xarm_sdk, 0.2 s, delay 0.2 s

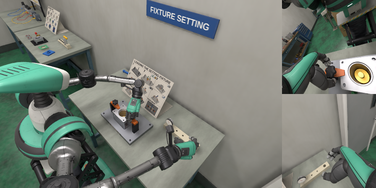R 436 -527 287, 59 49 -64, 64 -77 1, 44, tips 15 17 124, 24 76 125, 7 77 125, -10 40 66, -21 39 59. L 413 -167 151, 1 1 -100, 90 44 1, 49, tips 15 -15 124, 24 -79 125, 7 -79 125, -10 -41 66, -21 -39 59. Base. Camera 8 -691 963, 50 53 -68, 73 -68 0
right.set_servo_cartesian([436.2, -527.4, 287.5, 179.3, -50.0, 40.6])
right.set_gripper_position(394)
right.move_thumb(15.0, 17.0, 124.4)
right.move_index(23.5, 76.3, 124.9)
right.move_middle(6.5, 76.6, 125.2)
right.move_ring(-9.8, 40.2, 65.7)
right.move_little(-21.5, 39.2, 59.4)
left.set_servo_cartesian([413.2, -167.0, 151.3, 179.3, -0.3, 116.2])
left.set_gripper_position(433)
left.move_thumb(15.1, -14.9, 123.9)
left.move_index(23.6, -78.7, 125.1)
left.move_middle(6.6, -78.8, 125.2)
left.move_ring(-10.0, -40.5, 65.6)
left.move_little(-21.2, -39.2, 59.5)
base.move(0.0, 0.0, 0.0)

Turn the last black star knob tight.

right.set_servo_cartesian([436.4, -526.1, 287.9, 179.2, -50.0, 40.7])
right.set_gripper_position(395)
right.move_thumb(15.1, 16.8, 124.4)
right.move_index(23.5, 76.7, 125.4)
right.move_middle(6.5, 76.3, 125.3)
right.move_ring(-9.8, 39.8, 65.5)
right.move_little(-21.1, 39.2, 59.4)
left.set_servo_cartesian([415.1, -169.0, 153.0, 179.8, 0.4, 163.9])
left.set_gripper_position(431)
left.move_thumb(15.3, -15.1, 123.9)
left.move_index(23.6, -78.8, 125.1)
left.move_middle(6.5, -79.4, 125.1)
left.move_ring(-10.1, -40.6, 65.8)
left.move_little(-20.5, -39.1, 59.3)
